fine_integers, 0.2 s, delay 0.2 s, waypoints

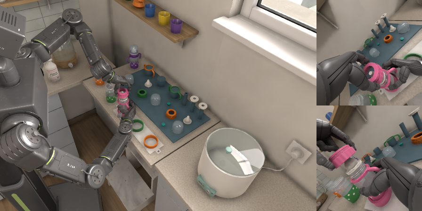R 458 189 72, -32 94 -14, 95 33 0, 52, tips 13 8 104, 17 72 105, 3 73 105, -10 72 102, -23 69 92. L 457 195 159, 0 0 -100, -97 -26 0, 53, tips 13 -6 105, 21 -71 105, 6 -71 105, -9 -36 47, -18 -35 43. Base. Camera 315 -732 1028, 24 65 -72, 95 -30 5
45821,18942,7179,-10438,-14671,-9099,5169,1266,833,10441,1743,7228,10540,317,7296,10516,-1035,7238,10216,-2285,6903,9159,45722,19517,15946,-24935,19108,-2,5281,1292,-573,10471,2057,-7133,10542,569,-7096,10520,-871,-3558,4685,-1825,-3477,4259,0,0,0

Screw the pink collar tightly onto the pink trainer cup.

45878,18843,7213,-10431,-14662,-9102,3671,1416,3361,10046,1765,5842,10428,340,6501,10407,-1049,6806,10241,-2278,6918,9157,45722,19517,14446,-25108,18964,-11,3868,1453,-3054,10157,1919,-5741,10435,548,-5915,10319,-794,-3490,4732,-1762,-3386,4350,18,10,6
